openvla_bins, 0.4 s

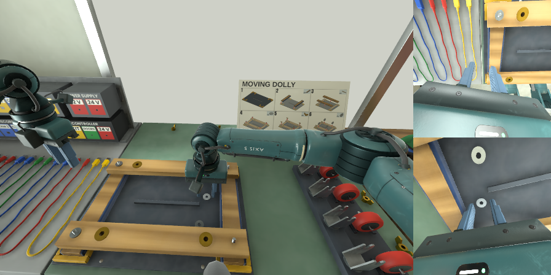R -1 170 529, 0 80 60, -100 -3 4, 34. L -361 58 443, 0 80 60, 95 18 -24, 34. Base. Camera 476, 0 -80 -60

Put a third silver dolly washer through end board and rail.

128 134 132 128 128 128 80 128 128 128 128 128 128 79 128 128 128
